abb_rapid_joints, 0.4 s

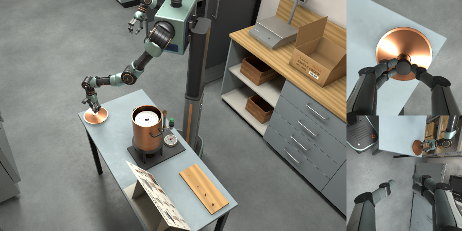R joints 4 39 132 70 -95 -22, 415 -197 1206, 22 53 -82, 43 70 57, 35, tips 0 -27 145, 12 25 147, -12 25 147. L joints 28 7 45 6 -73 154, 536 306 856, -1 0 -100, 94 -35 -1, 26, tips 0 21 145, 12 -21 147, -12 -22 146. Torso joints 932. Base. Camera -371 1567 2363, 17 -66 -73, -96 -29 3
T_ROB_R: MoveAbsJ [3.8,39.2,132.0,70.2,-94.7,-21.9], vmax, fine, tool0;
T_ROB_R: g_MoveTo 34.7;
T_ROB_R: Set_thumb [0.0,-26.5,145.1];
T_ROB_R: Set_index [11.5,25.3,146.7];
T_ROB_R: Set_middle [-11.5,25.2,146.8];
T_ROB_L: MoveAbsJ [27.6,6.9,44.9,6.2,-73.0,154.3], vmax, fine, tool0;
T_ROB_L: g_MoveTo 25.9;
T_ROB_L: Set_thumb [0.0,21.2,145.3];
T_ROB_L: Set_index [11.5,-21.4,146.7];
T_ROB_L: Set_middle [-11.5,-22.2,146.3];
Set_torso [932.1];
Set_base [0.0,0.0,0.0];

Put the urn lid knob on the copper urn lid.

T_ROB_R: g_MoveTo 34.9;
T_ROB_R: Set_thumb [0.0,-26.8,145.1];
T_ROB_R: Set_index [11.5,26.0,146.5];
T_ROB_R: Set_middle [-11.5,26.0,146.4];
T_ROB_L: MoveAbsJ [28.7,6.7,41.5,6.0,-70.6,154.0], vmax, fine, tool0;
T_ROB_L: g_MoveTo 11.1;
T_ROB_L: Set_thumb [0.0,6.4,140.3];
T_ROB_L: Set_index [11.5,-8.5,142.7];
T_ROB_L: Set_middle [-11.5,-11.1,143.2];
Set_base [-0.1,0.0,0.0];
